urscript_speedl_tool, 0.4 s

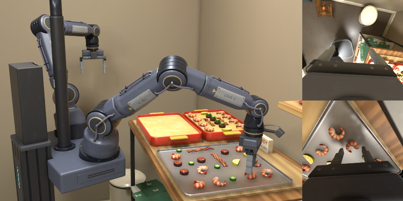R 357 543 1145, 0 100 -1, -44 -1 -90, 58. L -318 336 1908, 0 100 0, 95 0 32, 110. Base. Camera 601, 0 25 97, 100 0 0

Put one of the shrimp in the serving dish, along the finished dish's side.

speedl(in_tool([-0.001, 0.003, 0.057, 0.01, -0.02, -0.02]), a=5) # right
rq_move(121) # right
speedl(in_tool([0.000, 0.000, 0.000, 0.00, 0.00, 0.00]), a=5) # left
rq_move(0) # left
set_base([0.000, 0.000, 0.000])
